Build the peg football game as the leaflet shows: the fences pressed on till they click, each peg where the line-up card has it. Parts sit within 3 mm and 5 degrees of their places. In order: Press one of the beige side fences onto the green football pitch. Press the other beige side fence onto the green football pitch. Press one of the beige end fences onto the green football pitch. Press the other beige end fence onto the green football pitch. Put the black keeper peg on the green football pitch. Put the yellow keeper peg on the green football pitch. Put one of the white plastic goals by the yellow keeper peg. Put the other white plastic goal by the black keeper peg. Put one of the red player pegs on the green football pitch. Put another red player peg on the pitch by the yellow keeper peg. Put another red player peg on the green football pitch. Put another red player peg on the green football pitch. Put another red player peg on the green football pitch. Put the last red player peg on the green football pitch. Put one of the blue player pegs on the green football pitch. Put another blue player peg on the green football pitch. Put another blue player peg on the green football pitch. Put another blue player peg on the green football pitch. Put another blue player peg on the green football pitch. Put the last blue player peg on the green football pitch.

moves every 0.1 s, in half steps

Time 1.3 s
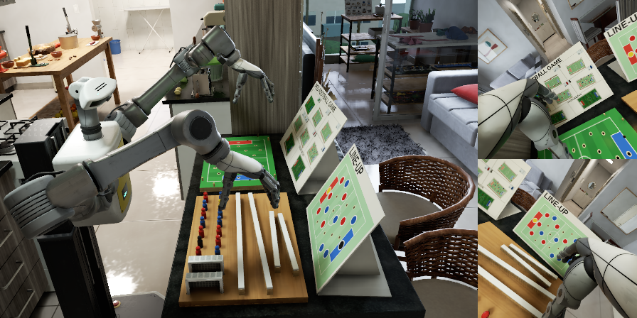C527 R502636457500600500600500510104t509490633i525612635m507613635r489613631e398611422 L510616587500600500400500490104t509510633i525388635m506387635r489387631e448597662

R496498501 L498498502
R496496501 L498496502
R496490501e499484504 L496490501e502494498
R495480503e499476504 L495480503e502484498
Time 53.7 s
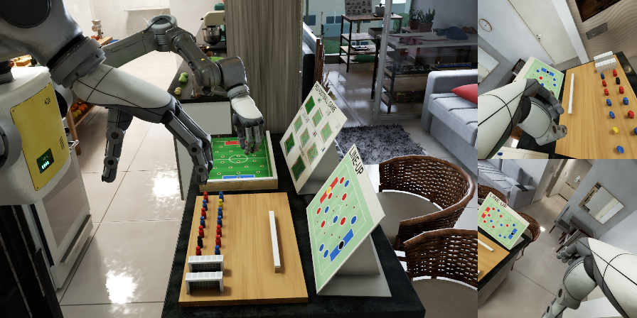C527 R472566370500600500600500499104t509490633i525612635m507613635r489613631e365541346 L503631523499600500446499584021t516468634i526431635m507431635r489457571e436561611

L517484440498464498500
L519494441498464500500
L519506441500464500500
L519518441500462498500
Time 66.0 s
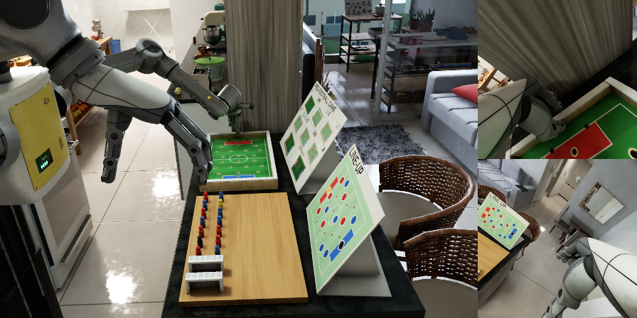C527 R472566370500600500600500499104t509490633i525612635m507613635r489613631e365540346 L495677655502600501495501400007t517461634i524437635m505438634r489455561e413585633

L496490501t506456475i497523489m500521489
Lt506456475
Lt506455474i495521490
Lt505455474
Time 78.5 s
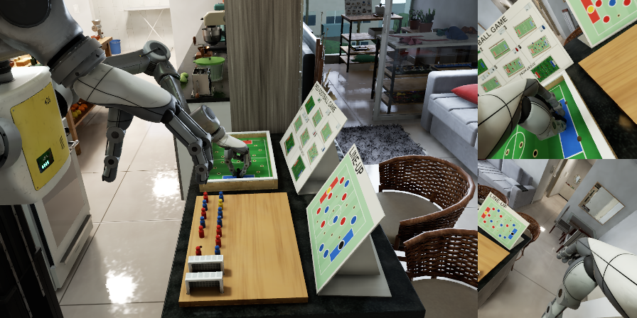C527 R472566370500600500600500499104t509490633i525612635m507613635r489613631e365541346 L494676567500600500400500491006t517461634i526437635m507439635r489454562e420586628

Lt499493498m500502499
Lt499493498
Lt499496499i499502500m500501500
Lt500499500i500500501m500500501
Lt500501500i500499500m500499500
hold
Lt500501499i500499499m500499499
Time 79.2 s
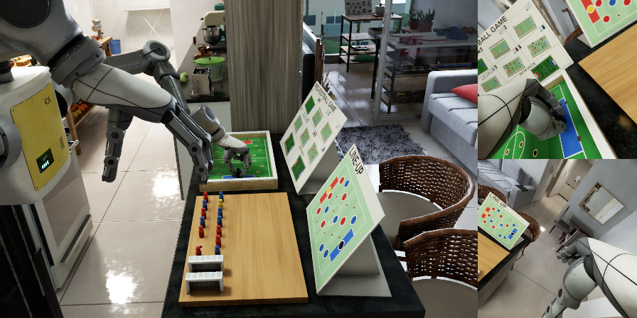C527 R472566370500600500600500499104t509490633i525612635m507613635r489613631e365541346 L494676567500600500400500491009t516462635i526436636m507437636r489454562e420586628

Lt500501500m500498500
Lt499505500i500495500m500494500
Lt499506500i500494500m500493500r500502504
Lm500495500r500501506
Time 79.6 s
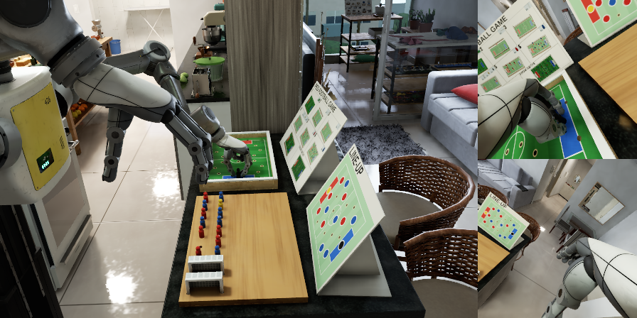C527 R472566370500600500600500499104t509490633i525612635m507613635r489613631e365541346 L494676567500600500400500491019t516467634i526431635m507432635r489455563e420586628

Li500499500r501501506
L498482500r501501505
L498452500e498466502
L492432482500508500500r500500502e498454502
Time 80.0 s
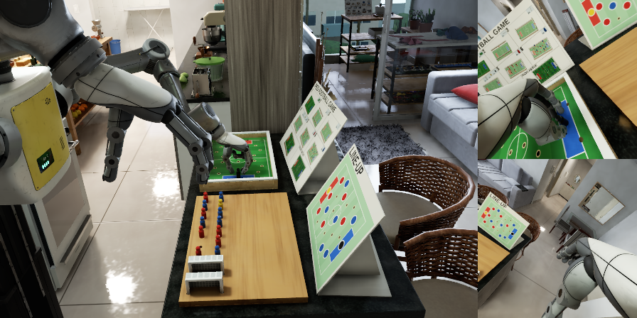C527 R472566371500600500600500499104t509490633i525612635m507613635r489613631e365541346 L494672567500600500400500491022t515469634i526430635m507430635r490457570e419583629

L483428454500520500500e506456493
L478442430500528500500
L474466417500534500500
L473482413500536500500
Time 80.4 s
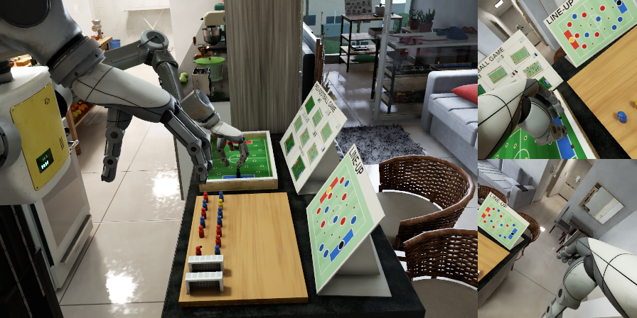C527 R472566370500600500600500499104t509490633i525612635m507613635r489613631e365541346 L490660553500600500401500511023t515469634i526430635m507430635r489456571e421576627

L473492413500536502500
L471498412500538502500e539506471
L472502410498538500500e542508466
L473508415498536500500e542510466
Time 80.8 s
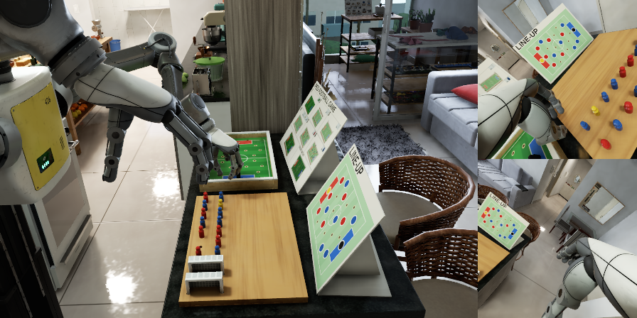C527 R472566370500600500600500499104t509490633i525612635m507613635r489613631e365541346 L485659533500600501408500538023t515469634i526430635m507430635r489456571e430578620

L475514423498532500500e541514462
L480520441498524500500
L486526460498518500500
L490522481
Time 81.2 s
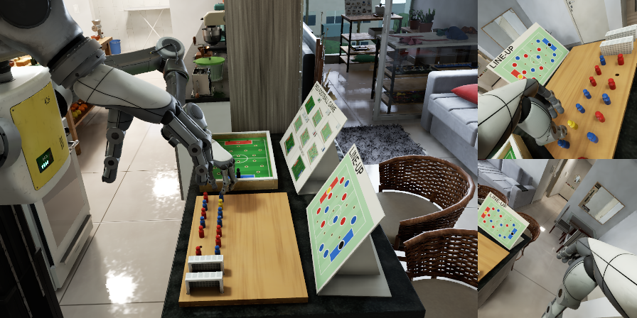C527 R472566370500600500600500499104t509490633i525612635m507613635r489613631e365541346 L481664519500600500417500555023t515469634i526430635m507430635r489456571e437582614

L493510494
L496500501500502500500
hold
hold
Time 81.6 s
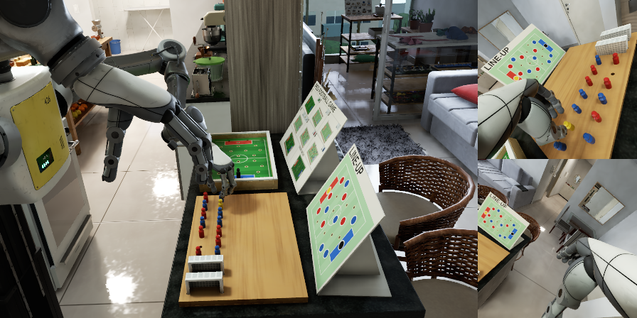C527 R472566370500600500600500499104t509490633i525612635m507613635r489613631e365541346 L480665518500600500418500557023t515469634i526430635m507430635r489456571e437583613

L500518502
L502536502498498502500
L501544504
L499540504500500500500
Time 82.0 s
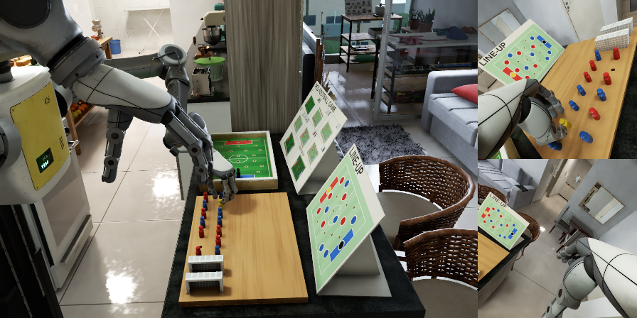C527 R472566370500600500600500499104t509490633i525612635m507613635r489613631e365541346 L481672518499600500417500556023t515469634i526430635m507430635r489456571e437588613

L498530502
L498518502
hold
L498500502
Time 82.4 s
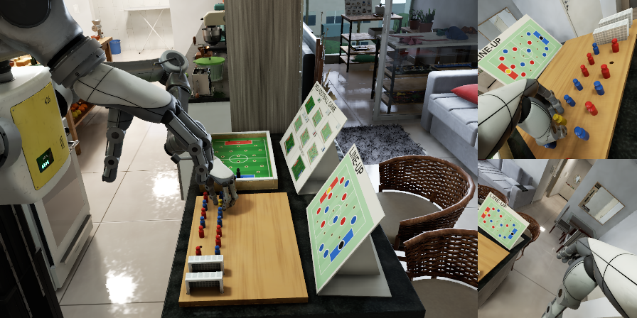C527 R472566370500600500600500499104t509490633i525612635m507613635r489613631e365541346 L481677518499600500418500557023t515469634i526430635m507430635r489456571e438592612

hold
hold
Lt501497500i499503500m500504500
Lt501495500i499505500m500505500
Li500505500m500505500
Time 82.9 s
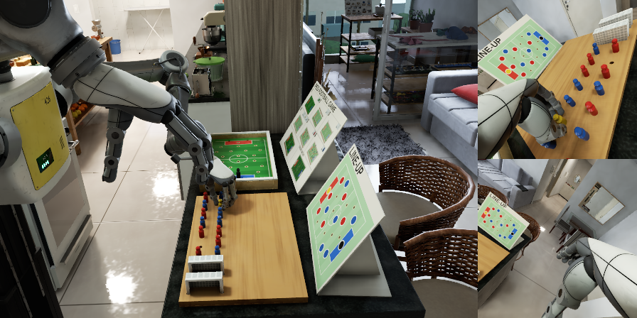C527 R472566370500600500600500499104t509490633i525612635m507613635r489613631e365541346 L481677518500600500418500557015t516465634i525434635m507434635r489456571e438592612

Lt501496500i500505500m500505500
Lt501496500i500505500m500505500
Lt501496500i500505500m500505500
Lt500501500i500500499m500506500
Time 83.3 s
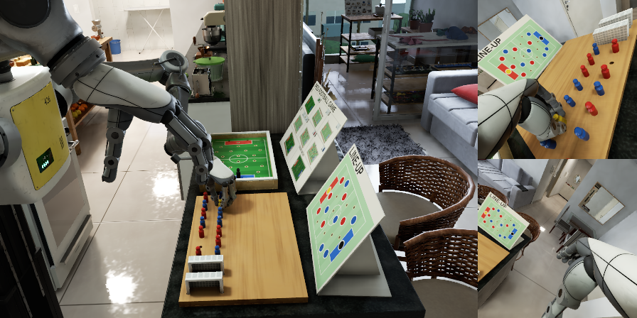C527 R472566370500600500600500499104t509490633i525612635m507613635r489613631e365541346 L481676518500600500418500557008t516463635i526438636m507439636r489456571e438592612

Lt500496499i499502499m500502499
Lt501492498i499503499m500501498r500500497
Lt501493498i500502500
L498484502t501494498i500503499m500502499r500500497
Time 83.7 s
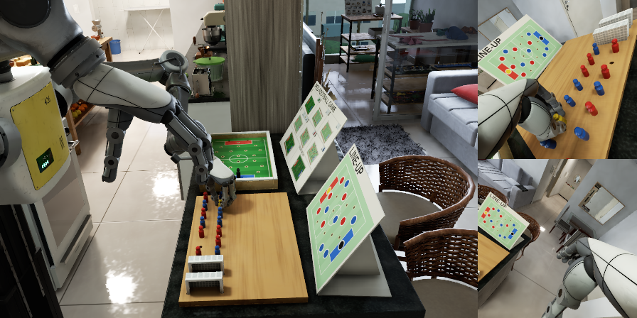C527 R472566370500600500600500499104t509490633i525612635m507613635r489613631e365541346 L481676518499600500418500557008t516462634i526438636m507439635r489456568e438592612

L498456502i499504499r500500497e502464502
L499432516500498500500t500495499e493442513
L502422539500496500500r500499498e476426526
L503432562500492500500t501494499m499503499r500499498
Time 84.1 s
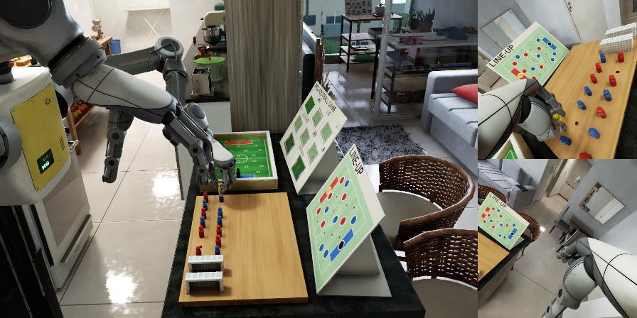C527 R472566370500600500600500499104t509490633i525612635m507613635r489613631e365541346 L482662523500600500416500555008t516462634i526438636m507439635r489456565e435581616

L507452585500490500500t501493498
L510472600500488500500t501492497i499505498m500504498r500499498
L511486604500488500500t501492497
L511494604500488500500t500493498r500499498e438474540
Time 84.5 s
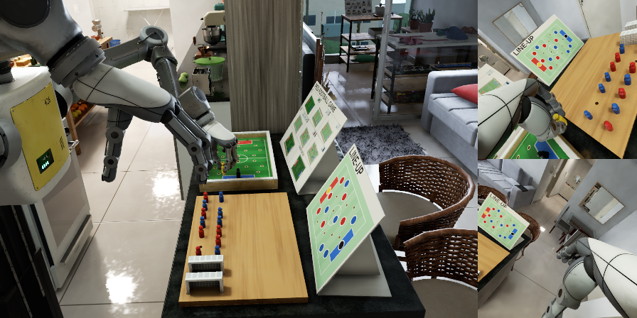C527 R472566371500600500600500499104t509490633i525612635m507613635r489613631e365541346 L484657545500600499412501547007t516462634i526438635m507440635r489454563e421573627

L509496604500488502500t500493498m500503499e442472533
L509496604502488500500e445476527
L509498602502486500500e448482526
L511498602500486500500e453484521
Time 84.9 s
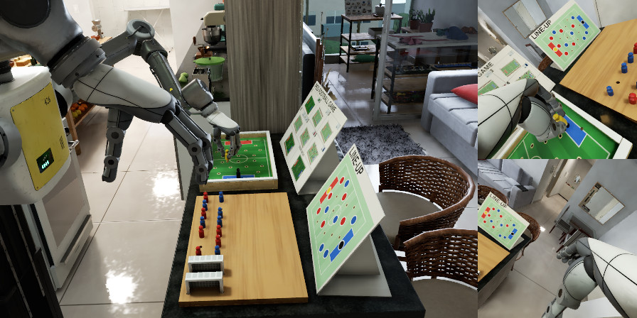C527 R472566370500600500600500499104t509490633i525612635m507613635r489613631e365541346 L486656568500600499407500538007t516462634i526439635m507440635r489454562e407568634

L511500604500486500500e458484516
L509500604502488500500
L509498604502488500500
L509496602500486500500
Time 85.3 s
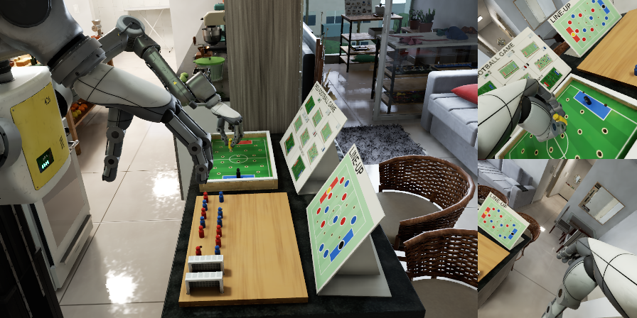C527 R472566371500600500600500499104t509490633i525612635m507613635r489613631e365541346 L489656591499600499404500529007t516462634i526439635m507440635r489454562e398564637

L509498602500486498500
L509498604502488498500
L509498604502488500500
L511500602500488500500t500492498i499504499e498488498
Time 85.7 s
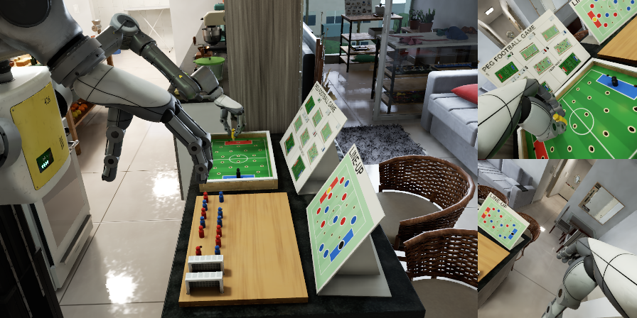C527 R472566371500600500600500499104t509490633i525612635m507613635r489613631e365541346 L491656614500600499402500520007t516462634i526439635m507440635r489454562e392562638

L512504601502486500500e507490495
L510508600502486500500
L508520598502488500500
L507532583502490498500
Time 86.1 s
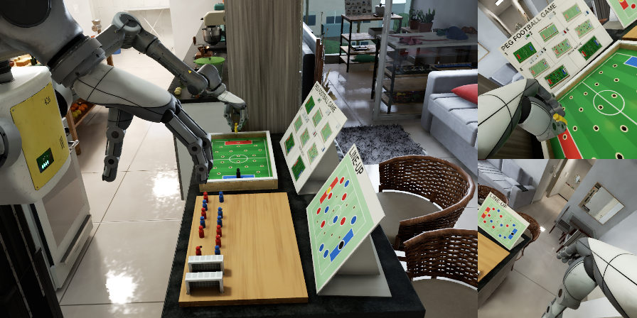C527 R472566371500600500600500499104t509490633i525612635m507613635r489613631e365541346 L494660635500600499401500511007t516462634i525438636m507440635r489454562e394561637

L506544560502492498500
L503546535
L499542514502498500500
L498530502
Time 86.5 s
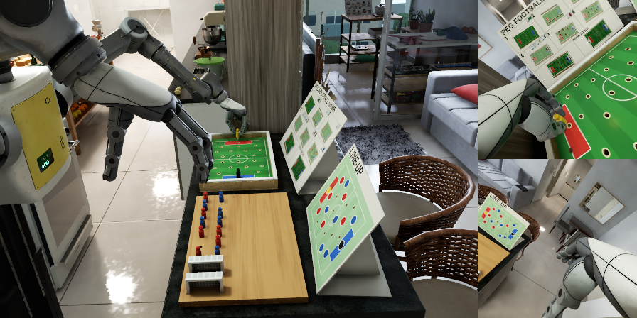C527 R472566371500600500600500499104t509490633i525612635m507613635r489613631e365541346 L495670642500600500400500508007t516462634i525438636m507440635r489454562e399566637

L498512500t500494499m499502499
Lt500495499i500503499r500501501
Lt500494498m500502499
Lt500494498r500501502
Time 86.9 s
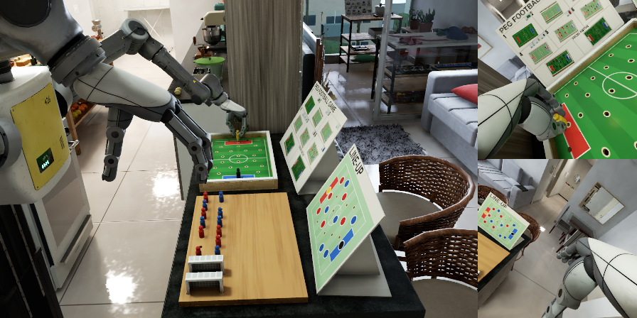C527 R472566371500600500600500499104t509490633i525612635m507613635r489613631e365541346 L495671642500600500400500508007t516462634i526438636m507439635r489455563e400567637

Lt500494498
hold
hold
L497498495t500495499
hold
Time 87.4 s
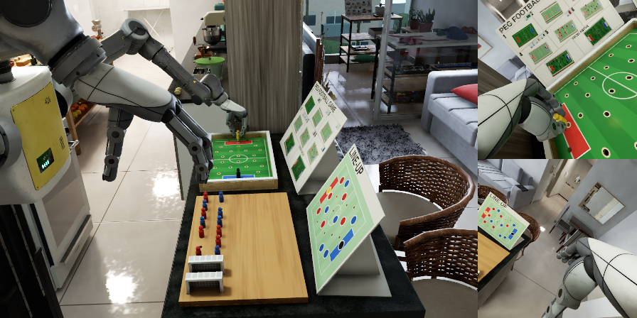C527 R472566371500600500600500499104t509490633i525612635m507613635r489613631e365541346 L495671642500600500400500508007t516462634i526438636m507439635r489455564e400567637

hold
hold
L498502500
L498506500
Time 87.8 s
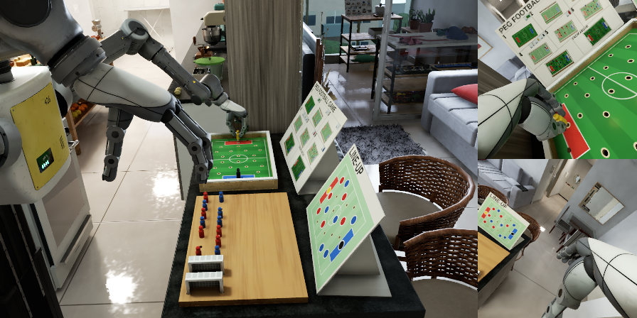C527 R472566371500600500600500499104t509490633i525612635m507613635r489613631e365541346 L495671642500600500400500508007t516462634i526438636m507439635r489455564e400567637

L498510500
L498514500
L498518500
L498518500
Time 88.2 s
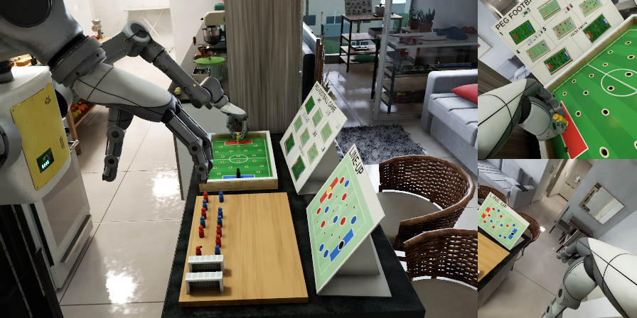C527 R472566371500600500600500499104t509490633i525612635m507613635r489613631e365541346 L495675642500600500400500508007t516462634i526438636m507439635r489455564e401569637

L498510500
hold
Lt500494498i499503499
hold
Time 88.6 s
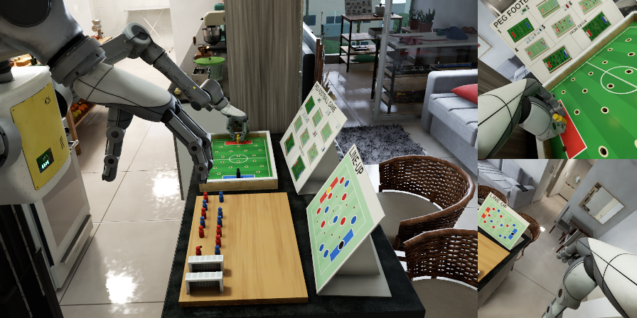C527 R472566371500600500600500499104t509490633i525612635m507613635r489613631e365541346 L495676642500600500400500508007t516462634i526439636m507439635r489455564e401571637

Lt500496499m500501500
Lt500499500i500501500
Lt500501500i500499500m500499500
hold
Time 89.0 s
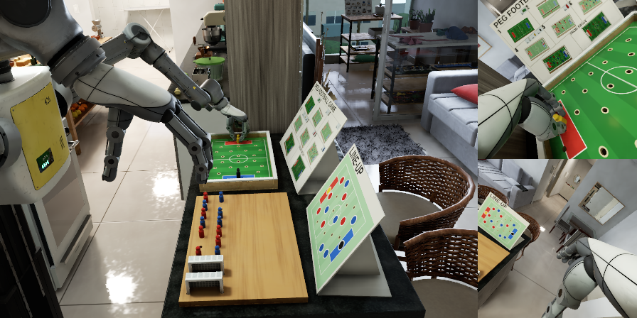C527 R472566371500600500600500499104t509490633i525612635m507613635r489613631e365541346 L495676642500600500400500508009t516463635i526438636m507439636r489455564e401571637

Lt500501500i500499500m500499500
Li500499500m500499500
Lt500503500i500497500m500497500
Lt499506500i500493500m500492500r500501502
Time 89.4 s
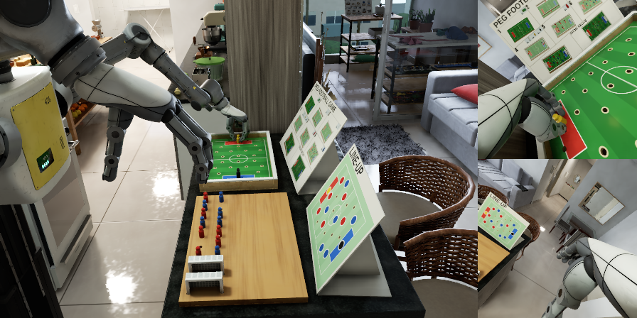C527 R472566371500600500600500499104t509490633i525612635m507613635r489613631e365541346 L495676642500600500400500508012t516465635i526436636m507437635r489455564e401571637

Lt499504500r500501504
Lr500501505
Lr500500504
Lr500500503
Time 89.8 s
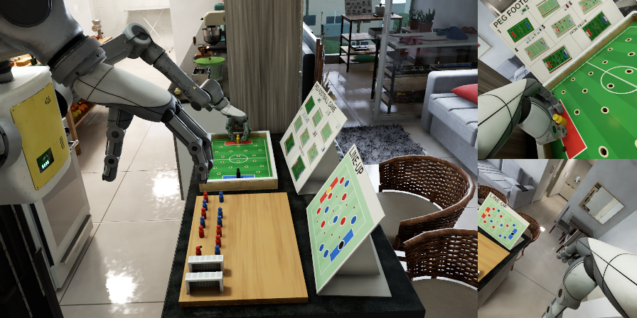C527 R472566371500600500600500499104t509490633i525612635m507613635r489613631e365541346 L495676642500600500400500508023t515469635i526430636m507430636r489456569e401571637

hold
hold
L496468497t500502500i499498500m500498500
L496438491t499505500i499494500m500494500
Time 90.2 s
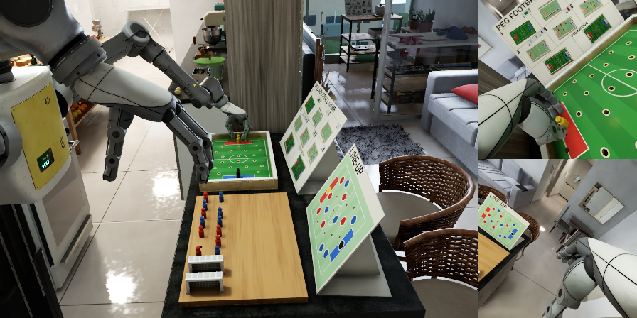C527 R472566371500600500600500499104t509490633i525612635m507613635r489613631e365541346 L495672642500600500400500508025t515470635i526429636m507429636r489456571e401569637

L493428464t499508500i500491500m500491500
L490432430t498510500i500490500m500490500
L488450410t498511500i500490500m500489500
L487470397498498500500t498511500i500490500m500489500
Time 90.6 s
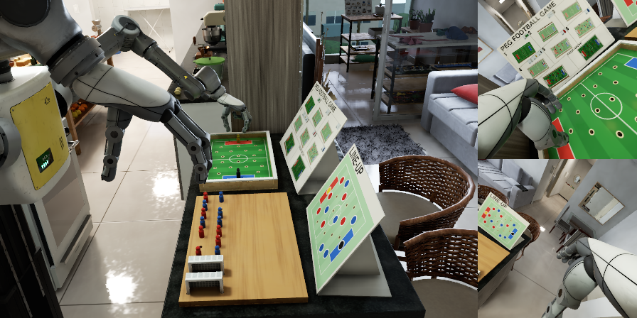C527 R472566371500600500600500499104t509490633i525612635m507613635r489613631e365541346 L493659626500600501400500507051t513483635i525416636m507415636r489456571e393564639

L488486393t498511499i500489500m500489500
L488494393t498510499i500489500m500490500
L488496391t498510500i500489500m500490500
L488496393t498511500i500490500m500490500e530508492
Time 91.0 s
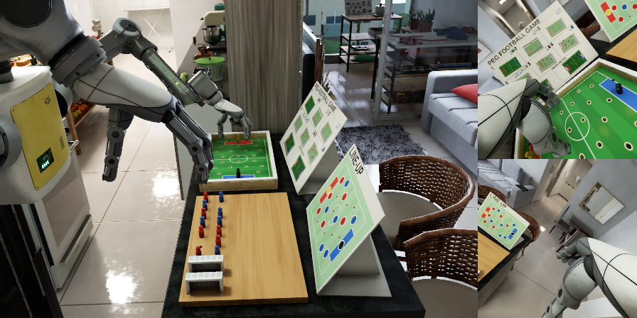C527 R472566371500600500600500499104t509490633i525612635m507613635r489613631e365540346 L491658603500600500400500506079t511496634i526401636m507401636r489456571e393566639

L486496393t498510500i500490500m500490500e537508489
L486496393500498502500e546514485
L486498393e550518484
L488496391498500500500e553518482
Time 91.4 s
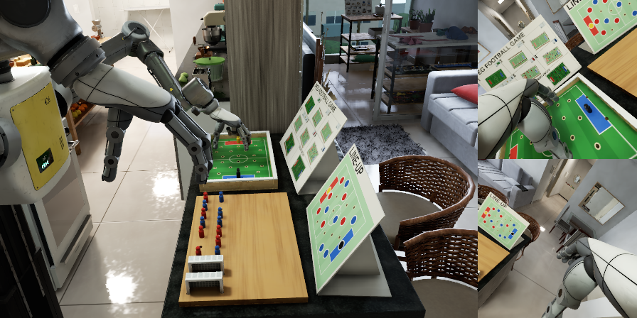C527 R472566371500600500600500499104t509490633i525612635m507613635r489613631e365541346 L489657579500600500400500505095t510505634i526393636m507393636r489456571e402569636

L488496393e558520477
L487496395500500500500e565518471
L485496395e571520464
L486498393e577522453
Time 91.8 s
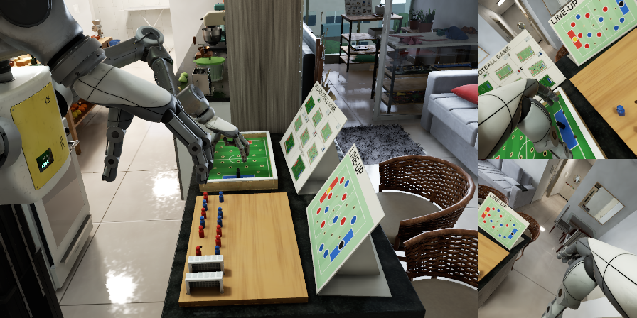C527 R472566371500600500600500499104t509490633i525612635m507613635r489613631e365541346 L486657555500600500400500505095t510505634i526393636m507393636r489456571e416573630

L486496393500498500500
L487496395
L487496395
L486496393e579516427
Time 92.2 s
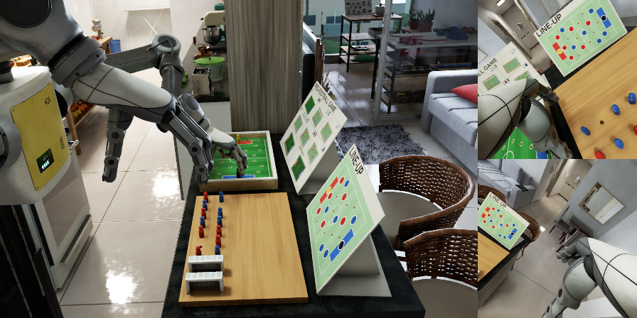C527 R472566370500600500600500499104t509490633i525612635m507613635r489613631e365541346 L484656532500600500400500503095t510505634i526393636m507393636r489456571e433579618

L486496393500500500500e577514416
L485496395e570514408
L487496395e564518407
L487496395500498500500e560516400
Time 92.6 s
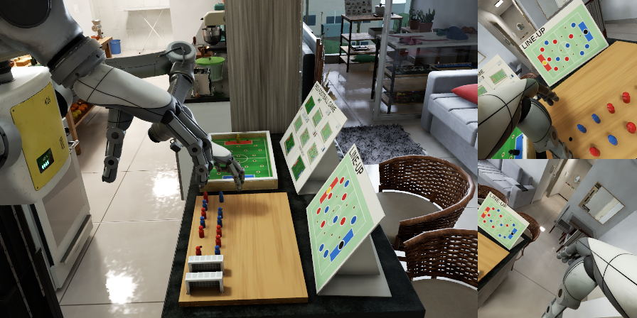C527 R472566370500600500600500499104t509490633i525612635m507613635r489613631e365541346 L482656508500600500400500503095t510505634i526393636m507393636r489456571e449582598

L487496397e552510396
L485496397e547512393
L485494395e536510395
L485496395e531512392
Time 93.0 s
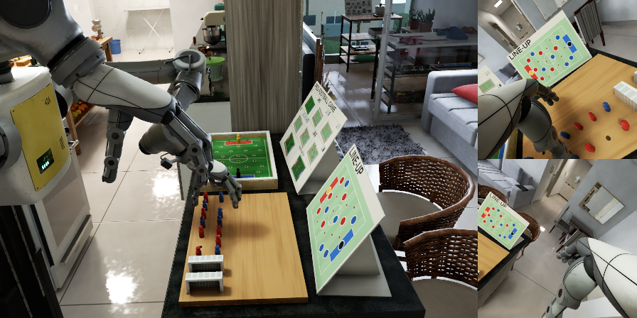C527 R472566370500600500600500499104t509490633i525612635m507613635r489613631e365541346 L479655484500600500400500502095t510505634i526393636m507393636r489456571e459584575

Re502496502 L487494397498498498500e522510394
L487494397e515512391
L487494395e508508391
L485500397e502510392
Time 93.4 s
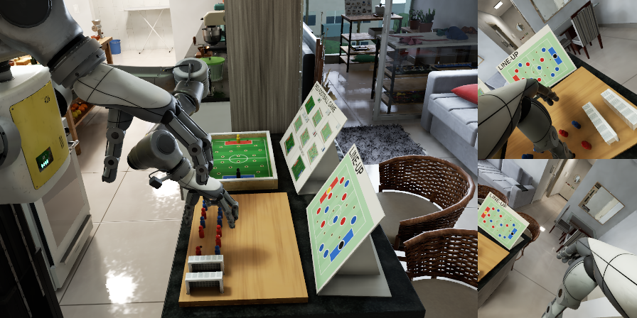C527 R472566370500600500600500499104t509490633i525612635m507613635r489613631e365541345 L477655460500600500400500501095t510505634i526393636m507393636r489456571e463586551

L484500399e495512395
L488500399498500500500e489512396
L488508412e485516407
L488514428e483518423
